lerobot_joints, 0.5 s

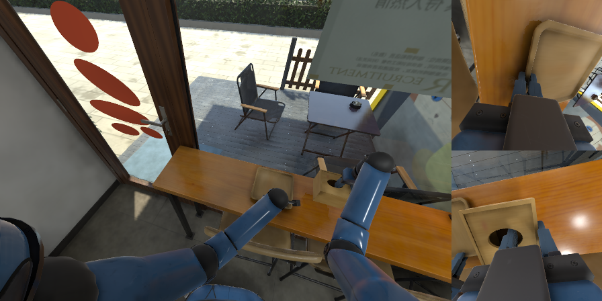R joints 27 28 91 3 -108 -15, 567 -450 1079, 20 -4 -98, -19 -98 0, 41. L joints -46 23 75 -13 -79 125, 514 -155 963, 39 -8 -92, 90 -18 40, 9. Torso joints 816. Base. Camera 110 9 1741, 68 8 -73, 12 -99 0
{"right_j1.pos": 26.9, "right_j2.pos": 27.7, "right_j3.pos": 91.5, "right_j4.pos": 3.3, "right_j5.pos": -107.9, "right_j6.pos": -14.6, "right_grip.pos": 43, "left_j1.pos": -45.5, "left_j2.pos": 22.9, "left_j3.pos": 75.3, "left_j4.pos": -13.1, "left_j5.pos": -78.9, "left_j6.pos": 124.7, "left_grip.pos": 10, "t1.pos": 815.6, "forward.pos": 0.0, "left.pos": 0.0, "turn_left.pos": 0.0}

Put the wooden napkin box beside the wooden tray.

{"right_j1.pos": 27.2, "right_j2.pos": 27.7, "right_j3.pos": 91.3, "right_j4.pos": 3.5, "right_j5.pos": -107.9, "right_j6.pos": -14.7, "right_grip.pos": 33, "left_j1.pos": -45.7, "left_j2.pos": 22.8, "left_j3.pos": 75.4, "left_j4.pos": -13.5, "left_j5.pos": -78.7, "left_j6.pos": 125.0, "left_grip.pos": 0, "t1.pos": 815.8, "forward.pos": 38.2, "left.pos": 151.3, "turn_left.pos": -0.1}
